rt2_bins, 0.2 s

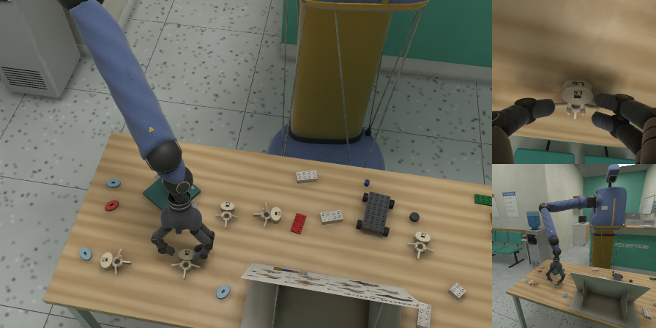R 761 -480 42, 34 0 -94, 0 100 0, 52, tips 0 -38 162, 15 36 163, -15 36 163. Base. Camera 1376 -249 1415, -56 -5 -83, -6 100 -1

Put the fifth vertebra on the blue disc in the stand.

0 127 128 118 129 129 127 169 128 128 128 128 128 128 128 128 128 128 128 128
